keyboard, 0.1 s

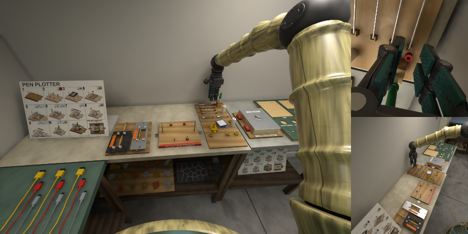R 257 469 801, 3 100 0, -8 1 100, 25. Base. Head -3 39. Camera 550, 0 63 78, 100 0 0

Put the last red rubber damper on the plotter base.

-
